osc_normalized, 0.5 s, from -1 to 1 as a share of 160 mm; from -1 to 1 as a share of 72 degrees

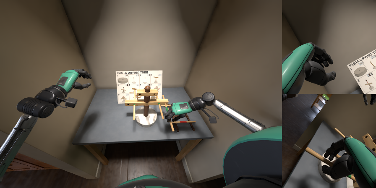R 351 -278 186, 11 23 -97, 20 95 25, 19, tips 15 30 125, 24 64 126, 7 64 125, -10 40 65, -22 38 59. L 546 134 403, 68 -39 -63, -60 19 -77, 20, tips 15 -30 125, 21 -64 125, 4 -64 125, -12 -65 122, -28 -67 109. Base. Head -15 40. Camera 92 -22 672, 72 -19 -67, -25 -97 1

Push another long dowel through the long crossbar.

[-0.013, 0.003, -0.002, 0.000, 0.000, 0.000, 0.82, -0.001, 0.036, 0.000, 0.000, -0.039, 0.000, 0.000, -0.030, -0.005, 0.000, 0.000, 0.000, 0.000, 0.000, 0.000, 0.000, 0.000, 0.000, 0.000, 0.000, 0.000, 0.59, 0.000, 0.000, 0.000, 0.000, 0.000, 0.000, 0.000, 0.000, 0.000, 0.000, 0.000, 0.000, 0.000, 0.000, 0.000, 0.000, 0.000, 0.000, 0.000, 0.000]
